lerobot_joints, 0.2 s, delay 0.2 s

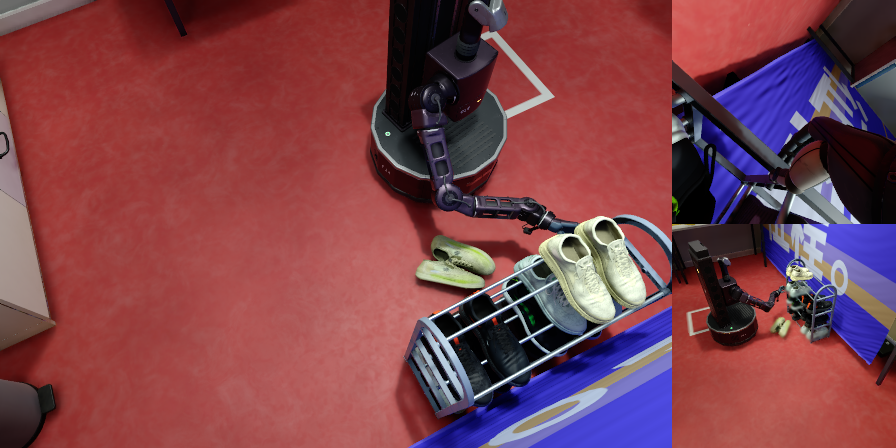R joints 50 23 -70 78 -46 -36 10, 682 -44 325, 93 -36 3, 36 93 -1, 10, tips 12 27 104, 14 49 105, 4 50 104, -10 50 102, -23 47 92. Torso joints 50. Base. Camera 727 -904 1743, -38 20 -90, 60 80 -7
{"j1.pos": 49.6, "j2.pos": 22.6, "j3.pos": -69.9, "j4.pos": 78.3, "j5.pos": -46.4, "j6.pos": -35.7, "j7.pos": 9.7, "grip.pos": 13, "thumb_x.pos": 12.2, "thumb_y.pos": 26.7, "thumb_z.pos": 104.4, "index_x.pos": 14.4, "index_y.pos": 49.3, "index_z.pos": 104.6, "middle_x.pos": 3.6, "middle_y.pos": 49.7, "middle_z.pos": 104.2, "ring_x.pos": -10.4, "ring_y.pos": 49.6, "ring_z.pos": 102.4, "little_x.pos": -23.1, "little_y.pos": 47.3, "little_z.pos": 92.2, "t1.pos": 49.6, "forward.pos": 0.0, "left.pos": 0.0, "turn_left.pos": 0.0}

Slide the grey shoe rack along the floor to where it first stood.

{"j1.pos": 51.8, "j2.pos": 18.1, "j3.pos": -71.1, "j4.pos": 72.1, "j5.pos": -46.8, "j6.pos": -35.8, "j7.pos": 11.3, "grip.pos": 0, "thumb_x.pos": 18.7, "thumb_y.pos": 63.7, "thumb_z.pos": 83.5, "index_x.pos": 16.6, "index_y.pos": 34.3, "index_z.pos": 98.6, "middle_x.pos": 3.7, "middle_y.pos": 42.1, "middle_z.pos": 101.1, "ring_x.pos": -10.1, "ring_y.pos": 45.6, "ring_z.pos": 101.3, "little_x.pos": -23.1, "little_y.pos": 47.2, "little_z.pos": 92.2, "t1.pos": 49.8, "forward.pos": 0.0, "left.pos": -0.1, "turn_left.pos": 0.0}
